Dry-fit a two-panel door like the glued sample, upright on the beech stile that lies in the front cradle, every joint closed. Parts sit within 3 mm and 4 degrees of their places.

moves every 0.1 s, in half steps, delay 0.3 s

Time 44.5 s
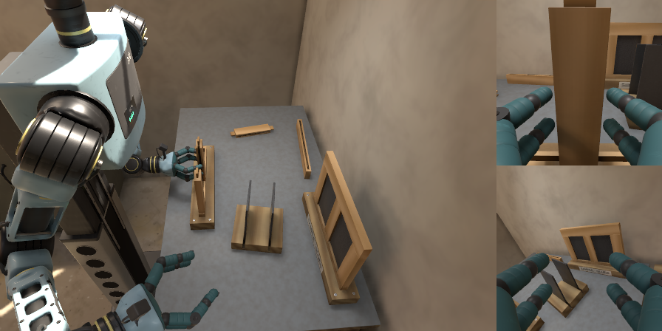C545 R478630309576515564558530424059t519462631i519538631m481538631r481462631e388638330 L460687437600500508508500400053t518535630i519465631m481465631r481534631e389636487

L454476507498502503500
L451470522494504506500
L456468547489508512500
L466468576484512520500e513422598
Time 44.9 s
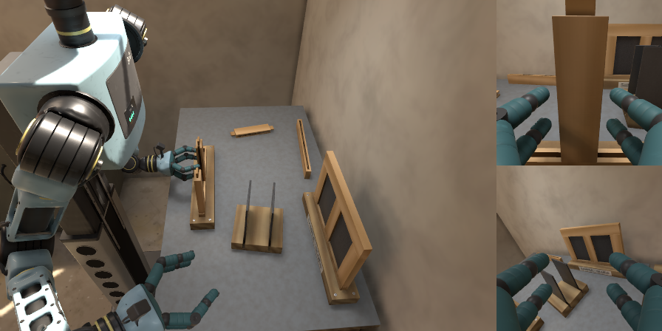C545 R478630309576515564558530424059t519462631i519538631m481538631r481462631e388638330 L457686437600501507507500400060t518538630i519462631m481462631r481538631e387634488

L483470597484516528500e537402617
L502476608486520532500
L522486609491522535500
L542494608494522537500
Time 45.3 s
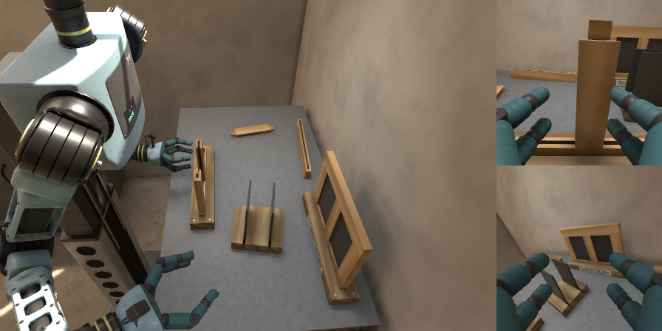C545 R477630308576515564558530424059t519462631i519538631m481538631r481462631e388638330 L450681444600508503503495400060t518538630i519462631m481462631r481538631e386626498

L557504601499522538500
L570510593500522536500
L578516589503520536500
L584522586503520538500
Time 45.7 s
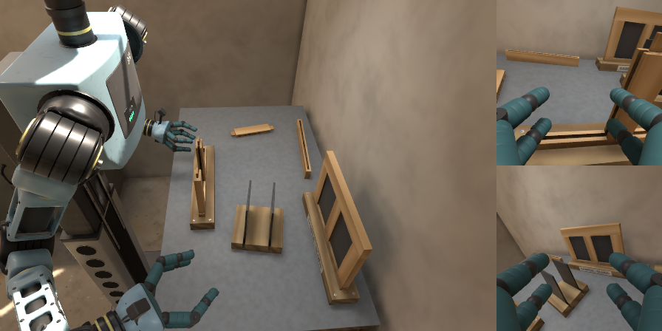C545 R478629309576515564558530424059t519462631i519538631m481538631r481462631e388638330 L452678462596527489492488401060t518538630i519462631m481462631r481538631e398606517

L590526585504518541500
L595528584504514544500
L595528581505510547500
L594528578505504547500
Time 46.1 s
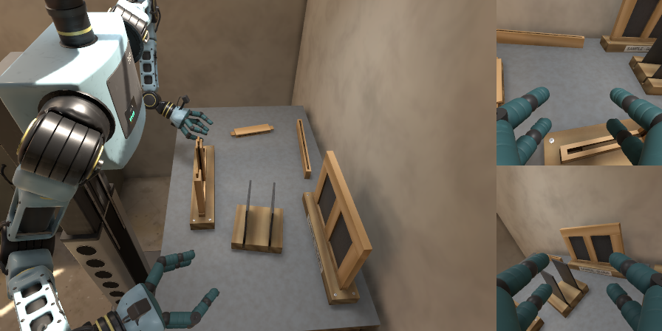C545 R478629309576515564558530424059t519462631i519538631m481538631r481462631e388638330 L464681477586547477482486403060t518538630i519462631m481462631r481538631e413588525

L587526571503500546500
L573522559504496541500
L562518551503496538500
L557518551506492538500
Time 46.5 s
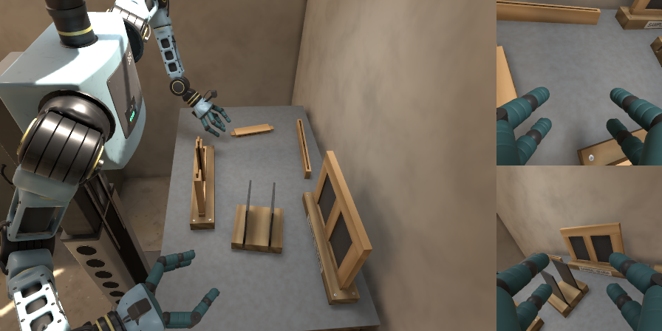C545 R478629309576515564558530424059t519462631i519538631m481538631r481462631e388638330 L479687490569567473479482404060t518538630i519462631m481462631r481538631e419580525

L557516555506488541500e469592489
L553518560510482543500
L548516561511478544500
L545514552514476543500
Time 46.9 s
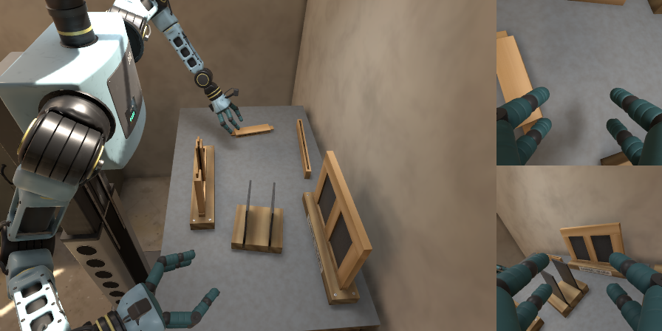C545 R478629309576515564558530424059t519462631i519538631m481538631r481462631e388638330 L490691498555580474484479403060t518538630i519462631m481462631r481538631e417586525

L543514544514476543500
L537512537514476541500
L534510532516476537500
L528506531515478535500
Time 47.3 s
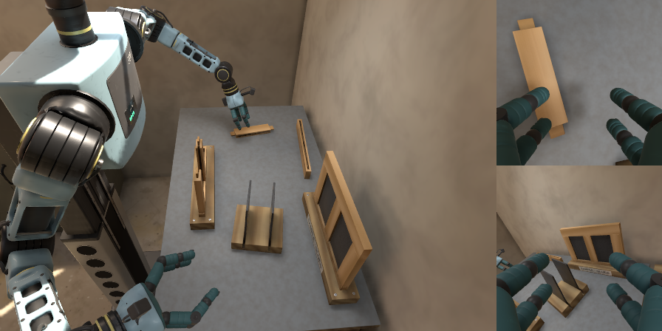C545 R478629309576515564558530424059t519462631i519538631m481538631r481462631e388638330 L499695509533593483500482402060t518538630i519462631m481462631r481538631e416605521

L523504527516480533500
L517504521514484526500
L511502512511488519500
L506500506
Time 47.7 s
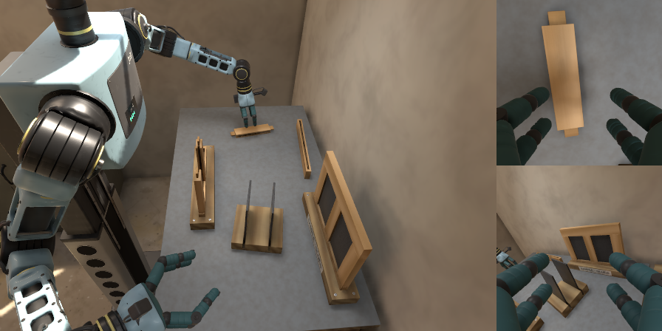C545 R478630309576515564558530424059t519462631i519538631m481538631r481462631e388638330 L505697516513599493517491402060t518538630i519462631m481462631r481538631e426616515

hold
L499500502
hold
hold
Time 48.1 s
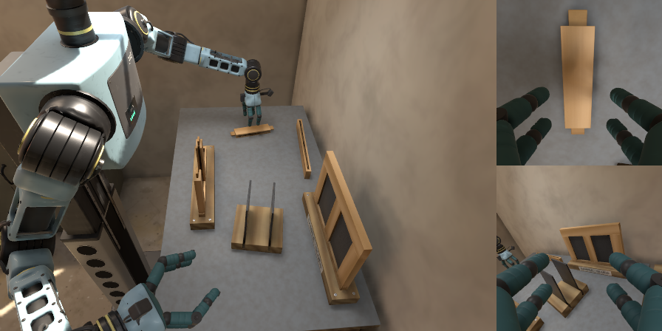C545 R478630309576515564558530424059t519462631i519538631m481538631r481462631e388638330 L507697519501600499526499403060t518538630i519462631m481462631r481538631e435619511

hold
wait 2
L497498498
hold
L497496498
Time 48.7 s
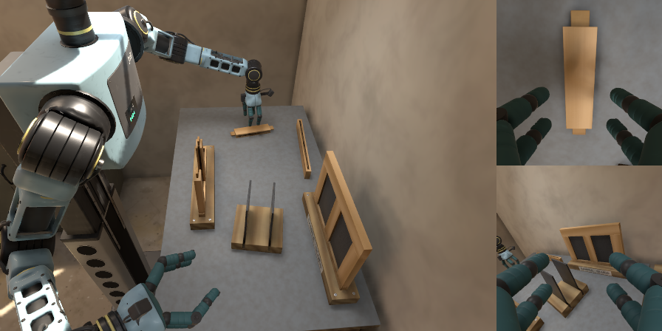C545 R478630309576515564558530424059t519462631i519538631m481538631r481462631e388638330 L508697519500600500526500403060t518538630i519462631m481462631r481538631e435619511

hold
hold
hold
L498508499
L497518498t500499500i500501500m500501500r500499500
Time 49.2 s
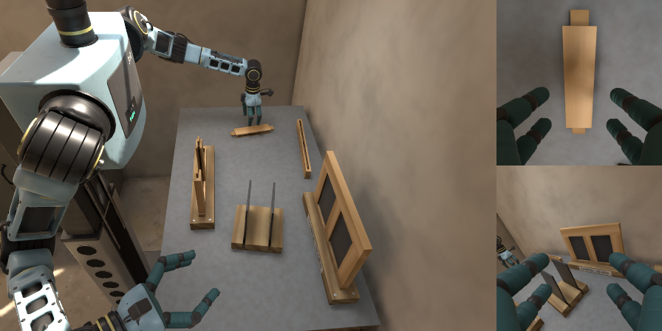C545 R478630309576515564558530424059t519462631i519538631m481538631r481462631e388638330 L507697519500600500526500403060t518538630i519462631m481462631r481538631e435619511

L497538498t500492500i500511499m500511499r500489499
L497552498500498500500t500497500i500503500m500503500r500497500
L497558501t500489499i500516498m500516498r500484498
L497554501t500501501i500497501m500498501r500503501
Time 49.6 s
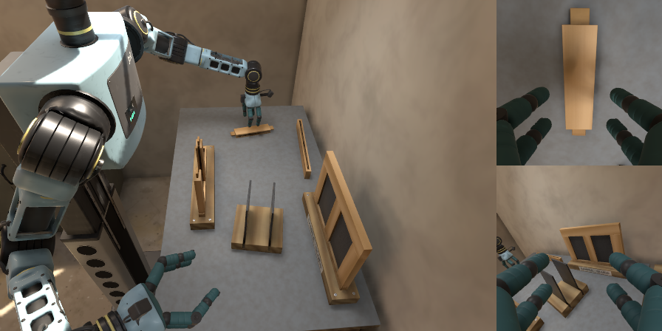C545 R478630309576515564558530424059t519462631i519538631m481538631r481462631e388638330 L507699519500600500526500403059t518538630i519463631m481462631r481538631e435619511

L498550499500500500500
L497546498t500505501i500492501m500493501
L497536498i500496500m500496500
L498524499
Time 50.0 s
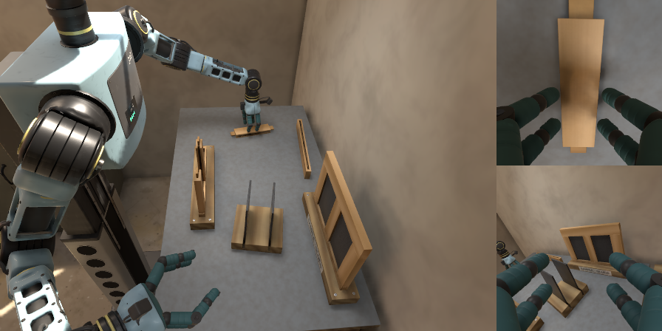C545 R478630309576515564558530424059t519462631i519538631m481538631r481462631e388638330 L507709519500600500527500404044t518531631i519471631m481471631r481529630e437623507

hold
hold
hold
Lt500495500i500505500m500505500r500495500
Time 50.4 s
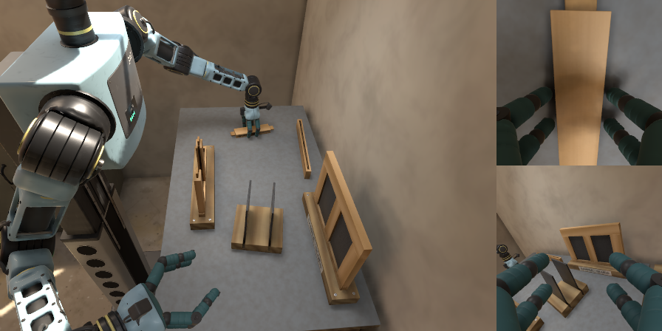C545 R478630309576515564558530424059t519462631i519538631m481538631r481462631e388638330 L507715519499600499527500404053t518535631i519465631m481465631r481535631e440626504

hold
Lt500495500i500505500m500505500r500495500
Lt500495500i500505500m500505500r500495500
Lt500495500i500505500m500505500r500495500
Lt500495498i500508498m500508498r500492498
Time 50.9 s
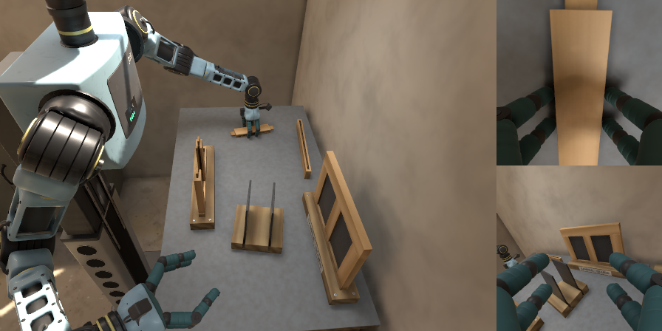C545 R478630309576515564558530424059t519462631i519538631m481538631r481462631e388638330 L507715519500600500526500404047t518532631i519468631m481468631r481532631e440626504

Lt500483495i500525492m500526492r500475492
Lt500473489i500540481m500540481r500461481
Lt500472488i500542479m500542479r500459479
L498490499t500474490i500540481m500541480r500461481
L498478499m500540481r500463482
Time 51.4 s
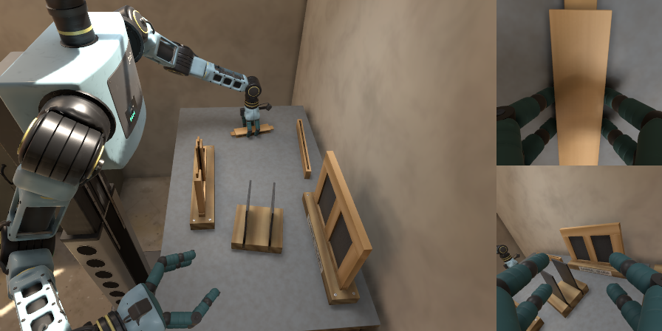C545 R478630309576515564558530424059t519462631i519538631m481538631r481462631e388638330 L507715519500600500526500404038t518527631i519472631m481472631r481527631e440626504

L498456499t500476491i500539481m500539481
L497442501r500464483
L497442501
L497456501i500539482
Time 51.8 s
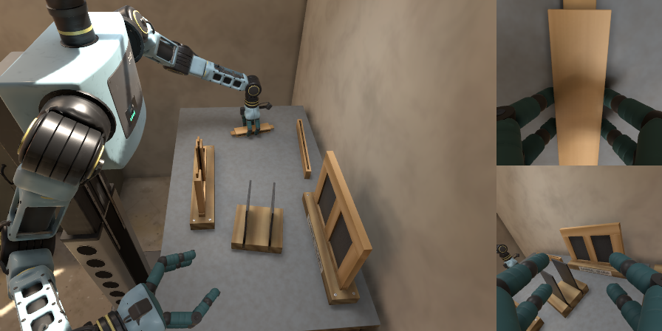C545 R478630309576515564558530424059t519462631i519538631m481538631r481462631e388638330 L507714519500600500526500404037t518526630i519472631m481472631r481526630e440625504

L500472500
hold
R498500499 Lm500539482
hold
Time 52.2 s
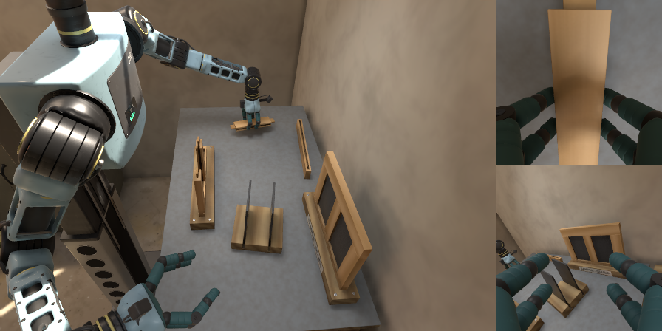C545 R478630309576515564558530424059t519462631i519538631m481538631r481462631e388638330 L507705519500600500526500404037t518526630i519472631m481472631r481526630e436622508

hold
L493496496499502497500
L490494493498506492500
L482490490496512485500
L477486484492516476500
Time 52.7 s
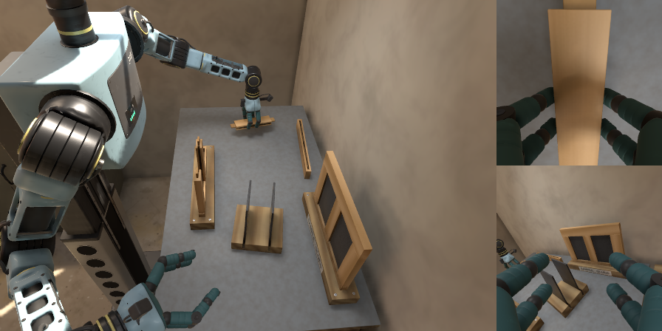C545 R478630309576515564558530424059t519462631i519538631m481538631r481462631e388638330 L507704519500600500526500404037t518526630i519472631m481472631r481526630e436622509

L469482481491520470500e429458541
L465480476490522464500
L460478473490524462500
L461476471490524457500
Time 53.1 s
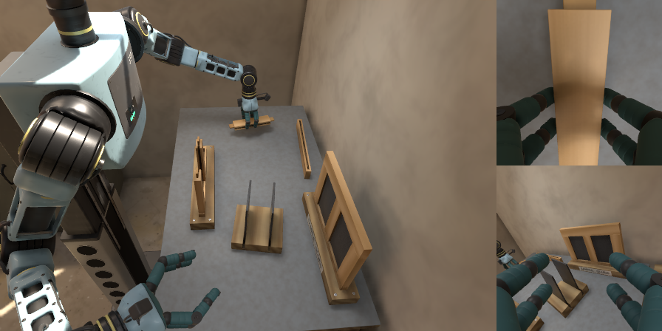C545 R478630309576515564558530424059t519462631i519538631m481538631r481462631e388638330 L505703517507600498521496402037t518526630i519472631m481472631r481526630e430620512

L461474471492522458500t500477492i500538482r500464484
L463474473493518457500
L463474473493516457500
L464474468494516455500
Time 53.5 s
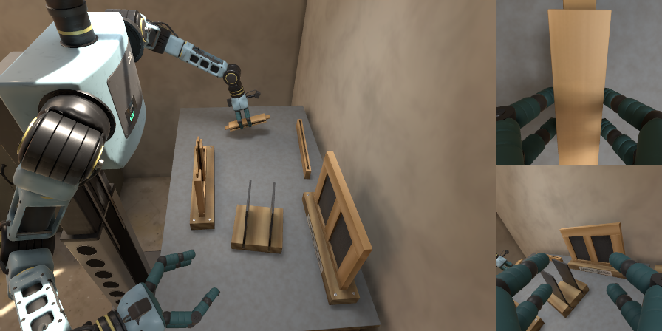C545 R478629309576515564558530424059t519462631i519538631m481538631r481462631e388638330 L500699514528596491507489401037t518526630i519472631m481472631r481526630e417610519

L463474465494514455500
L461476469497510454500e534430511
L460474470497506454500e523456506
L459472472498504453500
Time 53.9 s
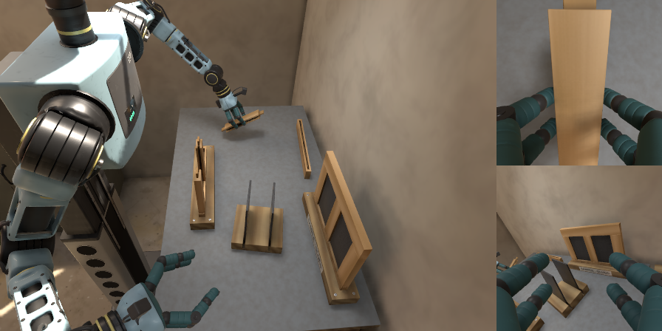C545 R478629309576515564558530424059t519462631i519538631m481538631r481462631e388638330 L494695510549585484493486401037t518526630i519472631m481472631r481526630e414593524

L459474472498502453500
L460474470497500454500
L459474468498498453500
L456474465498496453500
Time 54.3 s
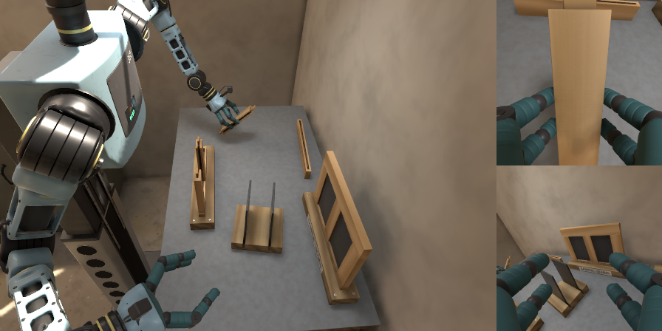C545 R478630309576515564558530424059t519462631i519538631m481538631r481462631e388637331 L489691505567572480485486402037t518526630i519472631m481472631r481526630e418584525

L454474461498494450500e461546493
L452472457496492452500
L452474453498490453500
L451474447499488456500
